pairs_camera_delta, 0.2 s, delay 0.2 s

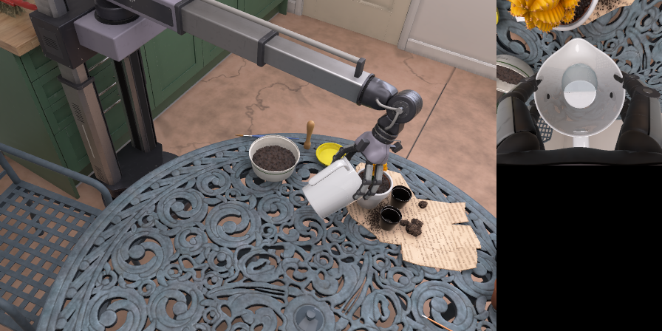R 276 35 1187, -39 71 58, 35 70 -62, 107, tips 18 -62 147, 18 61 147, -18 60 148, -18 -60 148. Camera 1803, 2 -66 -75

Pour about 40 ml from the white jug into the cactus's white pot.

position x=+0 y=-1 z=+0 rotation rx=-0.1 ry=-0.2 rz=+0.2 grip=-15 thumb thumb_x=-1 thumb_y=+27 thumb_z=+2 index index_x=+1 index_y=-45 index_z=-2 middle middle_x=+1 middle_y=-46 middle_z=-3 ring ring_x=+1 ring_y=+44 ring_z=-2
